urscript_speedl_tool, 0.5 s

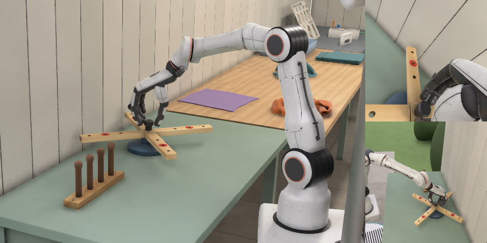R -95 641 2033, -1 100 1, -99 -1 16, 38, tips 22 37 177, 30 96 178, 6 96 178, -18 96 172, -39 99 155. Camera 1548, 1 30 95, 100 -4 0

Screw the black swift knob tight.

speedl(in_tool([-0.001, 0.000, 0.000, 0.01, 0.00, -1.42]), a=5)
rq_move(185)
set_thumb([0.000, 0.000, 0.000])
set_index([0.000, 0.000, 0.000])
set_middle([0.000, 0.000, 0.000])
set_ring([0.000, 0.000, 0.000])
set_little([0.000, 0.000, 0.000])
